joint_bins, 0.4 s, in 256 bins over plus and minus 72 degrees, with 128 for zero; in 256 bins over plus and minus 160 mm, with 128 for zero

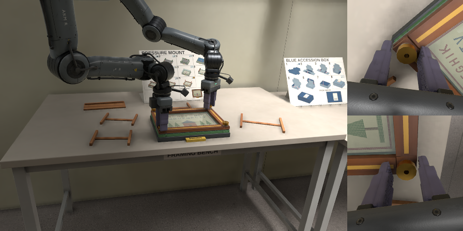R joints -5 -3 -47 89 69 -84 134, 294 -28 64, 0 0 -100, 40 -92 0, 38. L joints 30 20 -30 58 -70 -58 -131, 499 236 66, 0 0 -100, -59 -80 0, 38. Torso joints 640. Base. Camera 371 -981 485, -3 93 -37, 100 4 3

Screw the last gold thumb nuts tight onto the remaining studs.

127 138 127 136 89 124 83 102 117 116 157 133 138 105 186 104 127 128 128 128
